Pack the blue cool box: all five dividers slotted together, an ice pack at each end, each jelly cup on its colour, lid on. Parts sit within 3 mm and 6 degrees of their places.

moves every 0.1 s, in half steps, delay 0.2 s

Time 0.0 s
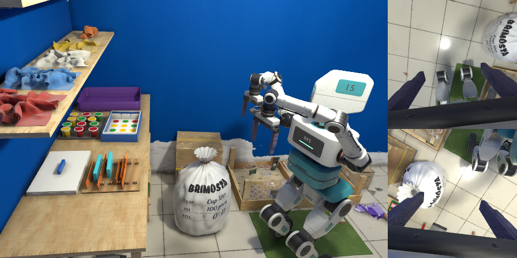C528 R600701657500600500545500411128e643652715 L597691563500600500455500589128e665638534

hold
R500496500 L500496500
R500486500e500486500 L500486500e500486500
R500472500e500470500 L500472500e500470500
R500460500e500460500 L500460500e500460500
R500452500e499456498 L500452500e499458502
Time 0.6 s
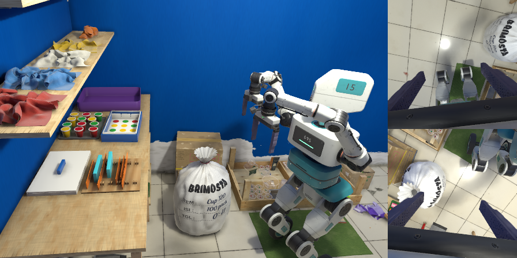C528 R600697657500600500545500411128e643648715 L597687563500600500455500589128e665635534

R500450500e501454498 L500448500e499458502
R500454500e500456500 L500454500e501458502
R500456500e500458500 L500458500e501458502
R500458500e500458500 L500458500e500460500
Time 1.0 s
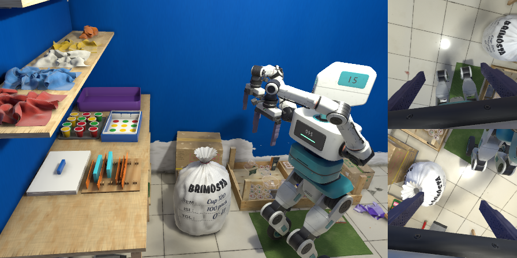C528 R600687657500600500545500411128e643639715 L597677563500600500455500589128e665626535

R500460500e500460500 L500460500e500460500
R500462500e500460500 L500462500e500460500
R500464500e501462502 L500464500e499460498
R500462500e501462502 L500462500e499460498
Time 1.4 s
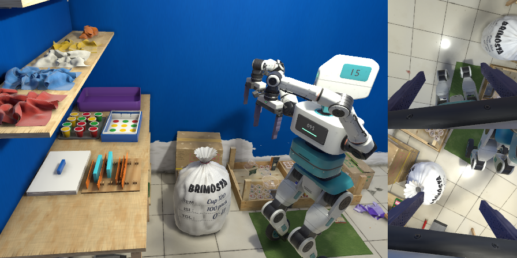C528 R600678657500600500545500411128e643630715 L597668563500600500455500589128e665617535

R500460500e500460500 L500462500e500460500
R500460500e500460500 L500460500e500460500
R500468500e499462502 L500466500e499460498
R500480500e499472504 L500478500e501466496
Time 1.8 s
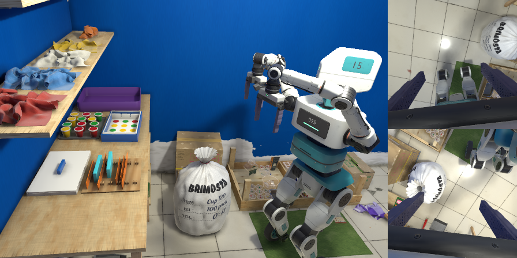C528 R600669657500600500545500411128e643621715 L597659563500600500455500589128e665608535

R500492500 Le501482498
hold
hold
hold
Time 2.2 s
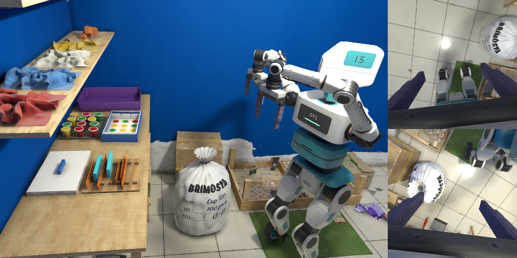C528 R600667657500600500545500411128e643617715 L597657563500600500455500589128e665604534

hold
R500496500 L500496500
R500486500e500488500 L500486500e500488500
R500472500e500472500 L500472500e500472500
R500460500e500460500 L500460500e500462500
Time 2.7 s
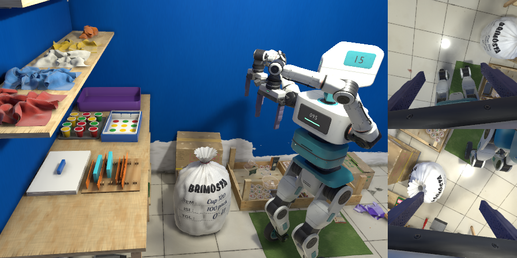C528 R600666657500600500545500411128e643616715 L597656563500600500455500589128e665603534

R500460500e500460500 L500458500e500460500
R500468500e499466502 L500468500e499464498
R500484500e499480502 L500484500e499478498
hold
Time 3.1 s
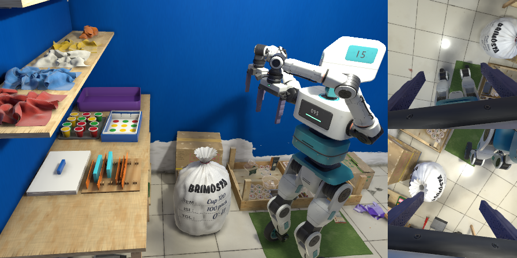C528 R600657657500600500545500411128e643608715 L597647563500600500455500589128e665594534

hold
R500498500
hold
hold
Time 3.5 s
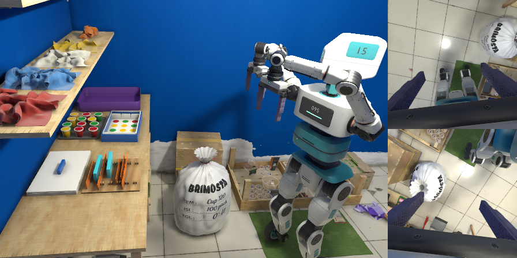C528 R600656657500600500545500411128e643607716 L597647563500600500455500589128e665594534

L511510487
L524524467
L539538444
L552550431e555490426
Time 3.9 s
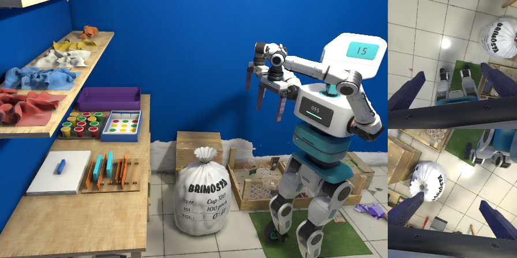C528 R600656657500600500545500411128e643607716 L599648561500600500455500589128e668593529

L557554425e559494425
L556554423e557502427
L556556423e556510429
L558556423e551526420
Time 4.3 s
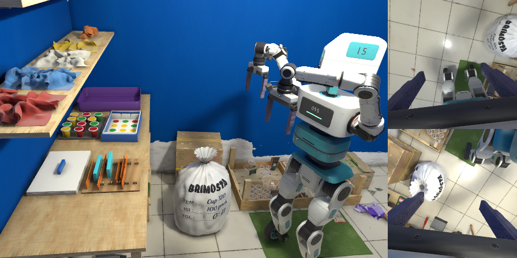C528 R600656657500600500545500411128e643607716 L610659546499600500455499589128e680592513

L558556423e551534420
L556556423e553540426
L556556423e554550428
L556556423e556558429
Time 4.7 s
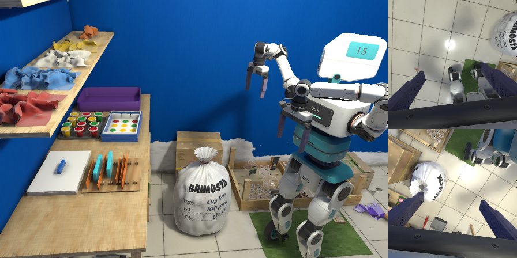C528 R600656656500600500545500411128e643607716 L622672528499600500455499589128e692598495

L556556423e557566435
L556556423e561570443
L556556423e563574448
L557554425e565576458
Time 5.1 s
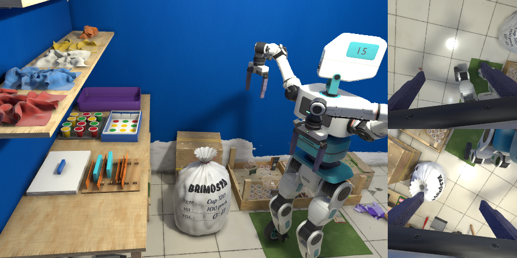C528 R600656657500600500545500411128e643607715 L634684512499600501455499589128e706613481

L556554423e568580466
L554554424e568576476
L547548436e558568485
L539538451e544546495
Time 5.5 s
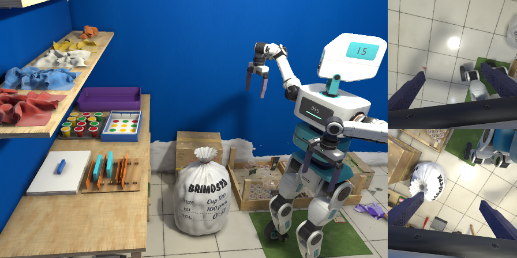C528 R600656657500600500545500411128e643607715 L646696495499600501455499589128e721630473

L522520472e527520499
L506506490e506510498
L499500498e496502499
L500500500
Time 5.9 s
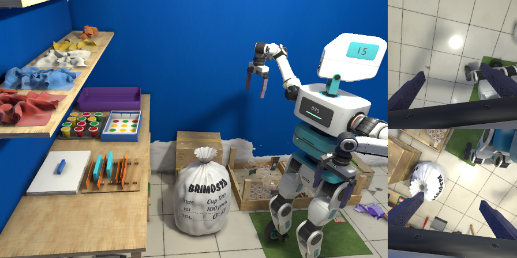C528 R600656656500600500545500411128e643607715 L653703486499600500455499589128e727637472

hold
hold
hold
hold
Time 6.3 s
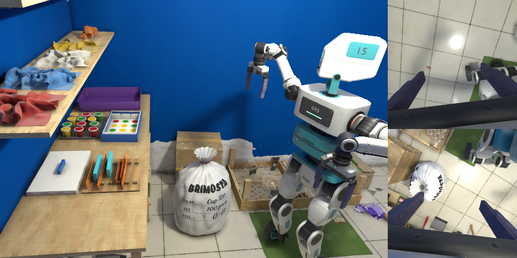C528 R600656657500600500545500411128e643607715 L653703486500600500455500589128e727637472

R498502501498504501500
R495506503496510499500
R491510506491518498500
R486514508489524497500e491534521
R483520507486532495500e486546524
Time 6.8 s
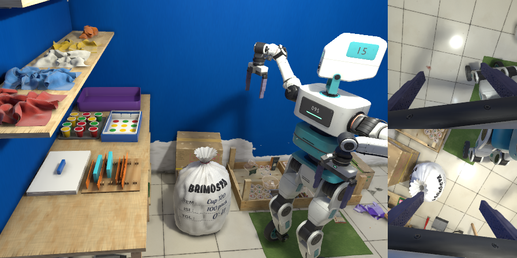C528 R599657657500600497538497408128e643609717 L653703486500600500455500589128e727637472

R479528506483538492500e484554525
R476534502480542489500e482562525
R474540494480546487500e475570523
R474548486481548482500e465576517
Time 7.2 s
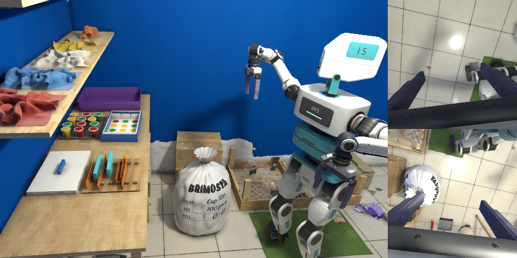C528 R595663658504599483511483402128e640621723 L653703486500600500455500589128e727637472

R473554474482550478500e457584511
R473556462485550473500e449586501
R476558446488548470500e439582489
R478558433492544469500e432576477
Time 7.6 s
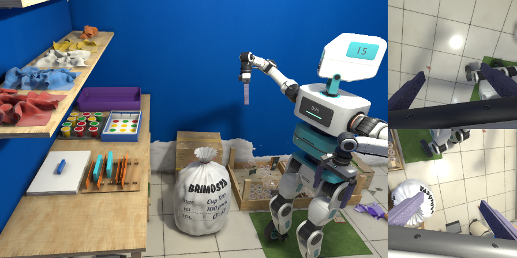C528 R589675653510594467471471409128e631639725 L653703486500600500455500589128e727637472

R483558420498540468500e424572464
R490556407504538468500e423562450 Le501496502
R496548400509536471500e422546440
R503542392516534475500e419538428
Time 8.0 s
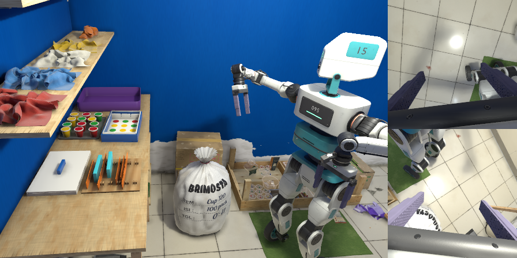C528 R585687636521589460439480424128e615655718 L653703486500600500455500589128e727637472

R509540392519530478500e423520419
R513536399523528486500e430502415
R517532407527528491500e438492415
R519528414529526499500e447482415
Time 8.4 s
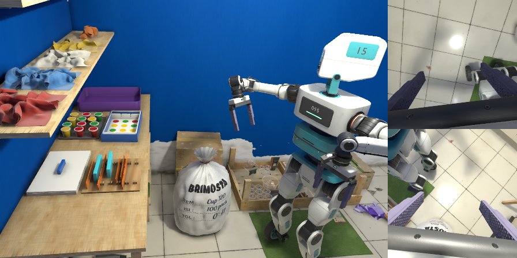C528 R586696613527590467421502439128e597660700 L653703486500600500455500589128e727637472

R516524426528526505500e455472415
R512522437525526510500e465466420
R509520448524524512500e472464425
R506516459521522515500e480460433 Le502502499
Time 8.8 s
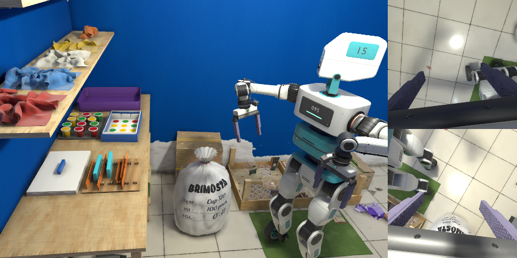C528 R590702596521596483410511457128e587654680 L653703486500600500455500589128e727637472

R502512468519520516500e488458439
R498510476515518517500e493468448
R495506481510514516500e496472462
R496506486507510513500e499474471
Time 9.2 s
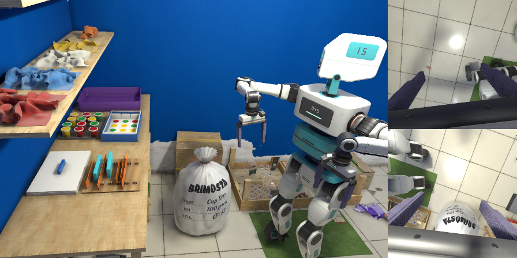C528 R590705589507600495404506473128e583646667 L653703486500600500455500589128e727637472

R496504493506508509500e500480477
R499502496
R499500498
R500500500500500500500
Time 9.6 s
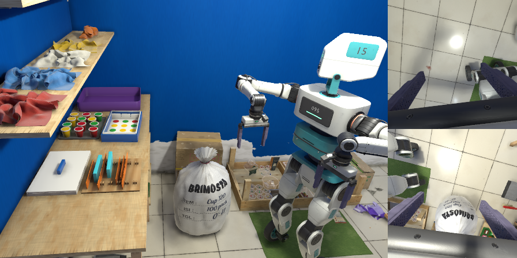C528 R589706587500600500402500479128e583642661 L653703486500600500455500589128e727637472

hold
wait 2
B504500498
B511500496
B519500493
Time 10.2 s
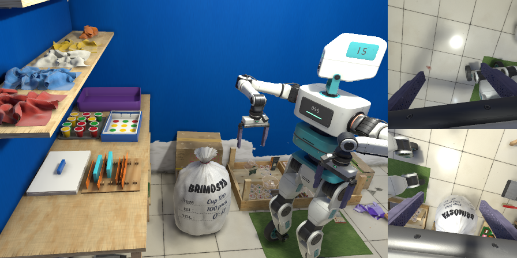C528 R589706587500600500402500479128e583642661 L653703486500600500455500589128e726637472

B526500490
B533500488
B539499485
B545499483
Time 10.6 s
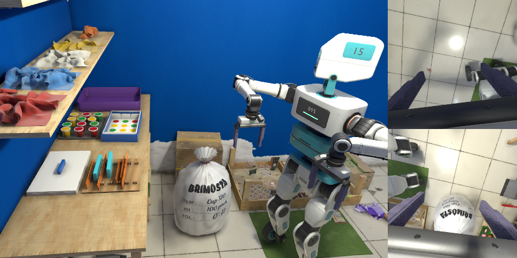C528 R581706585500600500402500482128e575642660 L642703483500600500457500590128e713637466

B551499481
B556499479
B560499477
L498500501 B563499476
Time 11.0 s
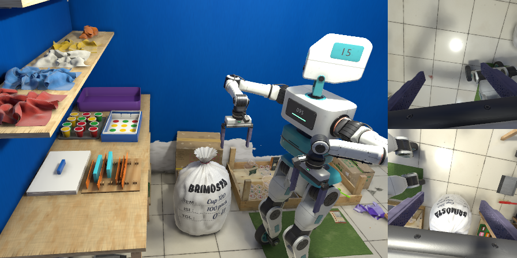C528 R561706583500600500401500487128e558642658 L617703477500600500462500592128e685637456

B566498475
B569498474
B571498473
B571498473
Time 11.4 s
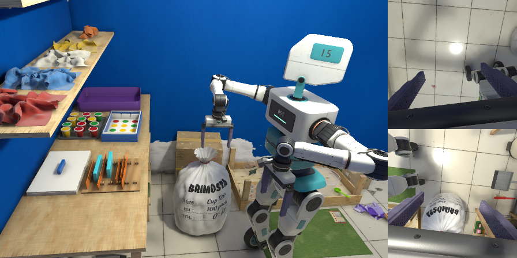C528 R534706581500600500400500494128e536642656 L581703472500600500469500595128e647637446

B571498473
R501500502 B570498473
B568499474
B566499475
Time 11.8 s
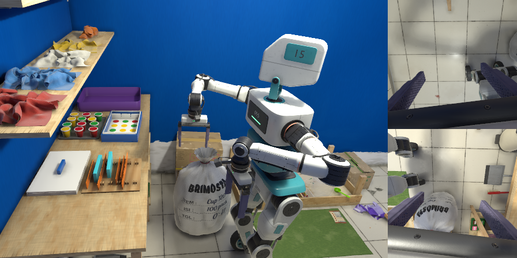C528 R504706582500600500400500503128e512642657 L542703469500600500477500597128e605637437

B563499476
B559498477
B555499479
B550499481
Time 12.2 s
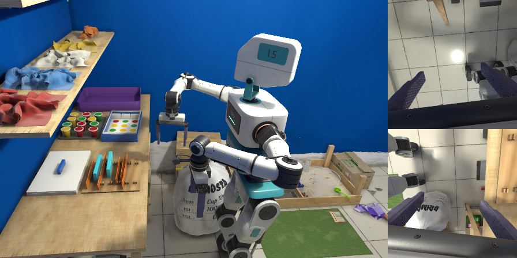C528 R476706585500600500401500510128e491642658 L506703469500600500484500599128e568637433

L502500499 B544499484
R502500499 B538499486
B531500488
B524500490
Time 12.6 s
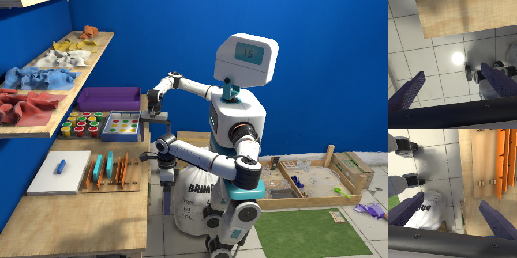C528 R456706589500600500401500516128e476642661 L479703471500600500490500599128e541637432

R502498499 B517500493
B510500496
hold
hold
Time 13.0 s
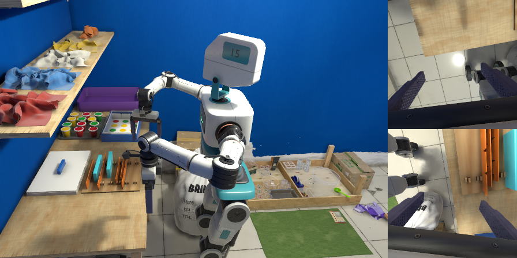C528 R447706591501600500402501518128e470642662 L467703473500600500493500600128e530637432

B500500500
B505500497
B516500489
B530499479
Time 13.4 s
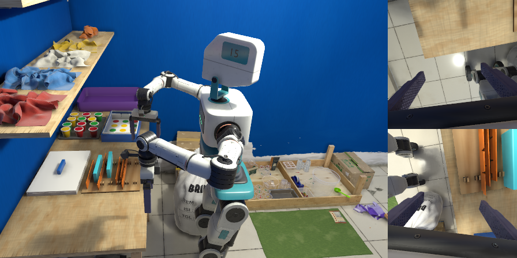C528 R447706591500600500402500519128e470642662 L467703473500600500493500600128e529637432

B543499471
L494502502 B552499465
R498502501 B558498460
B561497458
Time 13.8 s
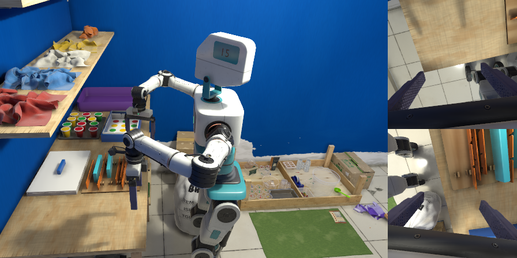C528 R435706597500600500403500525128e461642668 L446703479500600500500500600128e501637434

B560497458
B556498461
B548499466
B538499473
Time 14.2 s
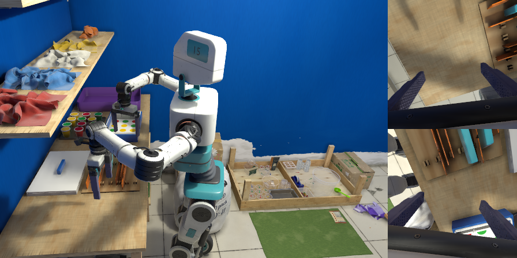C528 R413706613500600500407500537128e449642679 L409703493500600500512500599128e458637441

B526499481
L504498498 B513500491
B502500503
R502498497 B498500516
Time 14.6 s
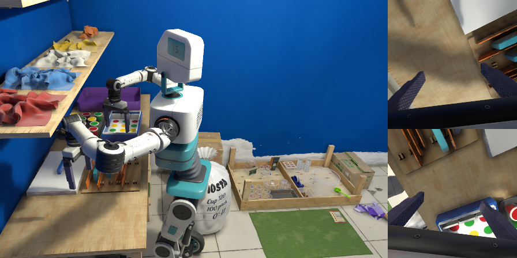C528 R402706623501600500410501544128e443642685 L389703504500600500520500598128e438637447

B499500530
R498500499 B501500543
R497500497 L498502499 B501500554
L503500497 B500500562
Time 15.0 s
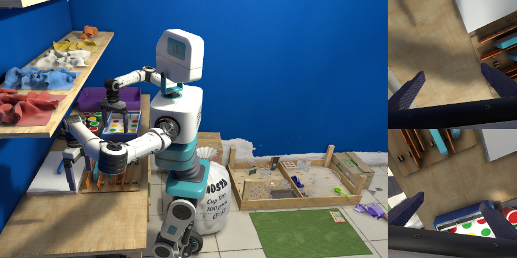C528 R399706616500600500408500538128e434642680 L394703497500600500514500599128e449637442

B500500569
B500500573
B501500573
B501500571
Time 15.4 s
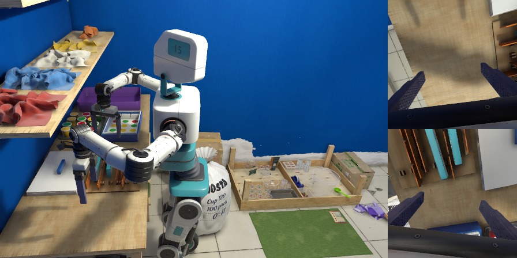C528 R392706595500600500402500520128e413642663 L411703477500600500494500600128e477637434

B500500567
B499500559
B500500549
B500500537
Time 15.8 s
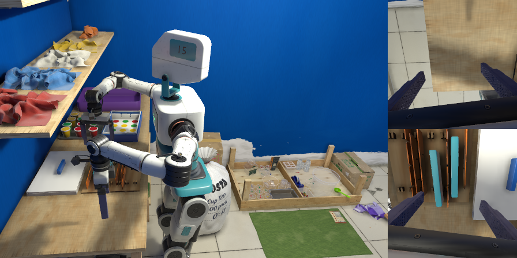C528 R389706572500600500400500499128e396642644 L432703460500600500473500596128e505637433

B500500524
L498500501 B500500510
R501500504 L496500501
hold
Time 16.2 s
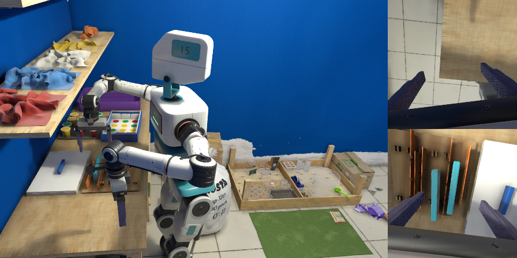C528 R389706561500600500401500489128e390642635 L443703454500600500463500593128e516637434

hold
R499500498 L502500499
hold
hold
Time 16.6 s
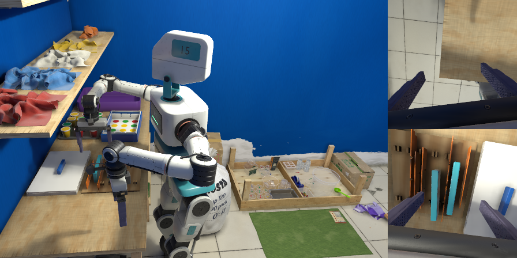C528 R389706561500600500401500489128e390642636 L443703454500600500464500593128e515637434

hold
E501506
E504528
E509560
E514594
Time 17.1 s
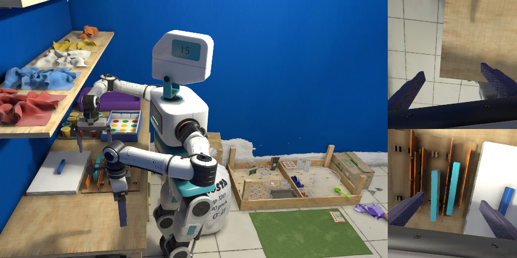C528 R389706561500600500401500489128e390642636 L443703454500600500464500593128e515637434

E518619
E519631
E519627
E516607
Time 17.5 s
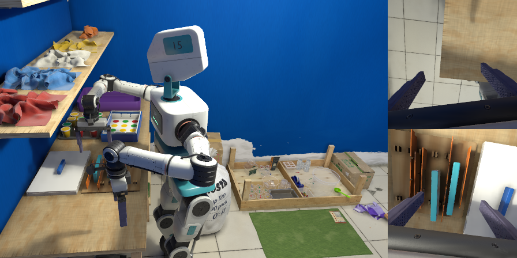C528 R389706561500600500401500489128e390642636 L443703454500600500464500593128e515637434

E511574
hold
hold
hold
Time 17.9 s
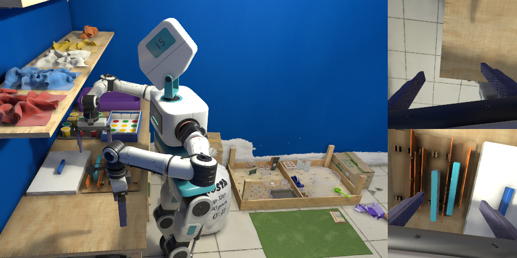C528 R389706561500600500401500489128e390642636 L443703454500600500464500593128e515637434

hold
hold
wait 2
R506508482500500500460
R514520460500500500460
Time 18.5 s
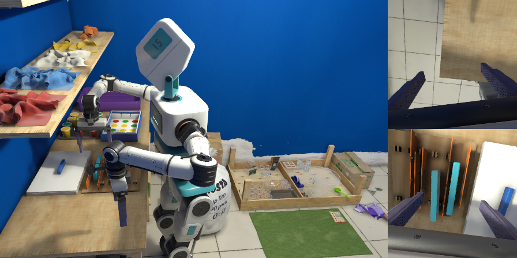C528 R389706561500600500401500489128e390642636 L443703454500600500464500593128e515637434

R521532438500500500460
R524536425
R527540418500500500460
R527542420498500500460
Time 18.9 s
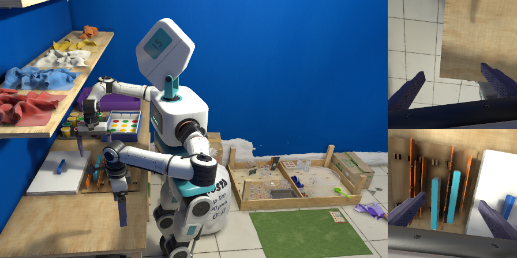C528 R393711551501600501401501489101e389644623 L443703454500600500464500593128e515637434

R522542442498500500460
R511536465498500500464
R505522485
hold
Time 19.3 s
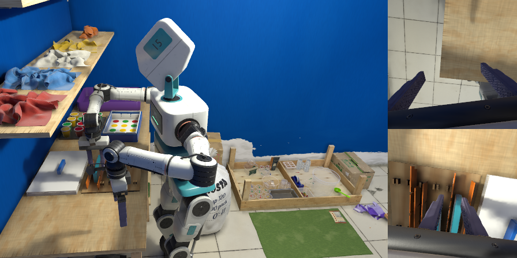C528 R397720536501600501401501489021e389649610 L443703454500600500464500593128e515637434

hold
hold
R498512500
R498528500500500502500
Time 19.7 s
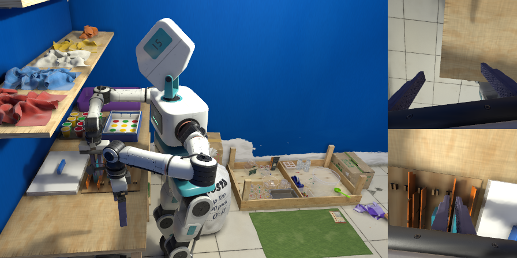C528 R398722535501600500401501489015e389649610 L443703454500600500464500593128e515637434

R500538500
R502538500
R500536500
R500532500
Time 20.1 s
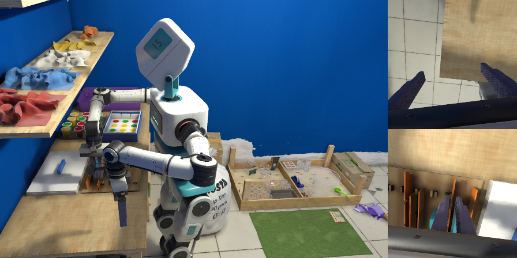C528 R398728535500600500401500489015e389653609 L443703454500600500464500593128e515637434

R500518498
R500506500
hold
R500500502500500500486
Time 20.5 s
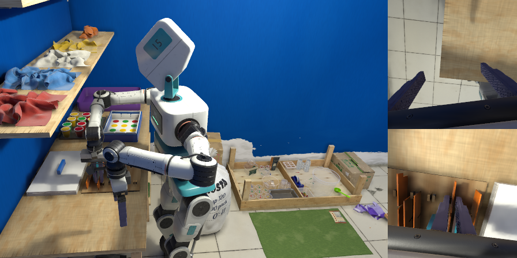C528 R398733535500600500401500489015e389655609 L443703454500600500464500593128e515637434

hold
hold
hold
hold
hold
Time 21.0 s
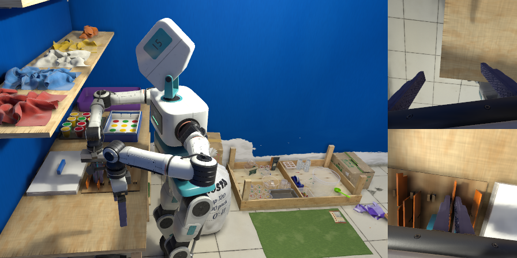C528 R398733535500600500401500489002e389655609 L443703454500600500464500593128e515637434

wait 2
R500490500
R500478500500500500500
R500464500
R500454500
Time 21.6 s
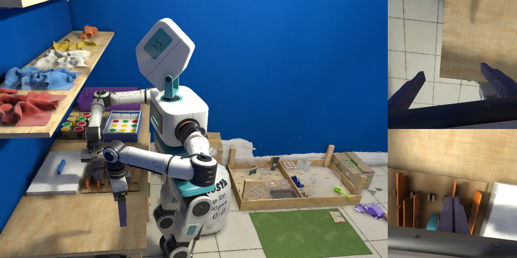C528 R398732535500600500401500489002e389654609 L443703454500600500464500593128e515637434

R500444500
R499438504
R494440528
R490448558
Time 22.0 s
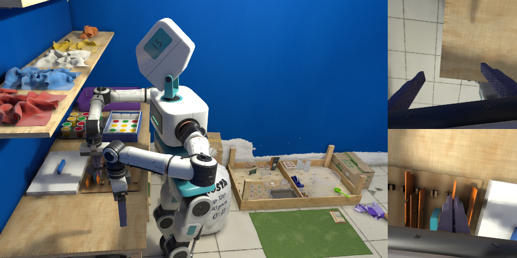C528 R398721535500600500401500489002e389648610 L443703454500600500464500593128e515637434

R485470587e497478587
R481490605
R479500609502502500500
R479502609
